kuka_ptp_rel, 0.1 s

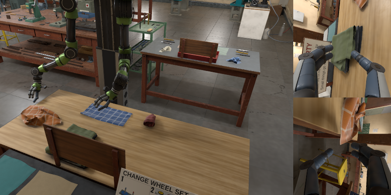R joints 61 0 67 28 -66 -94, 407 -448 827, 85 34 -41, 38 15 91, 45, tips 0 -31 146, 12 30 147, -12 31 147. L joints 21 -13 108 25 -90 -42, 485 222 982, 74 -48 -47, -54 0 -84, 45, tips 0 31 145, 12 -30 146, -12 -30 147. Torso joints 788. Base. Camera 1525 941 1832, -80 -29 -53, -36 93 3

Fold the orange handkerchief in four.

R: PTP_REL {A1 -1.50, A2 0.14, A3 -0.68, A4 -0.61, A5 1.33, A6 2.02}
R: GRIP(44.5)
L: GRIP(44.4)
